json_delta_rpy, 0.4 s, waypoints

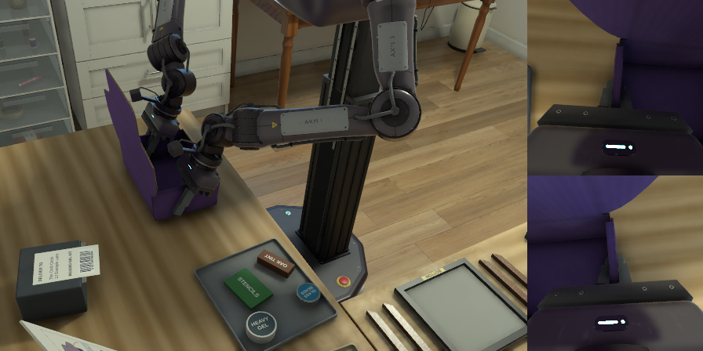R 506 -33 826, 48 1 -87, 1 -100 -1, 9. L 504 192 830, 51 1 -86, 0 -100 -1, 9. Base. Camera 788 1008 1623, -41 -66 -63, -88 48 7

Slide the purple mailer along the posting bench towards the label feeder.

{"right": {"position": {"x": 35.0, "y": 22.4, "z": -6.0}, "rotation": {"roll": 0.0, "pitch": -0.7, "yaw": 0.1}, "grip": 0.42}, "left": {"position": {"x": 32.5, "y": 21.5, "z": -6.2}, "rotation": {"roll": -0.4, "pitch": 0.3, "yaw": 0.1}, "grip": 0.41}, "base": {"forward": -0.1, "left": 0.0, "turn_left": 0.0}}
